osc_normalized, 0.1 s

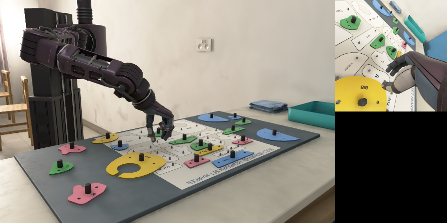R 443 -420 79, 2 -1 -100, 72 70 1, 22, tips 13 22 105, 20 57 105, 5 56 106, -9 33 55, -18 33 50. Base. Camera 583 -1170 333, -15 96 -23, 99 15 0

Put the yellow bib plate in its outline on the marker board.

[-0.076, -0.046, -0.025, 0.003, 0.011, 0.019, 0.45, 0.000, 0.000, 0.000, 0.000, 0.000, 0.000, 0.000, 0.000, 0.000, 0.000, 0.000, 0.000, 0.000, 0.000, 0.000, 0.000, 0.000, 0.000]
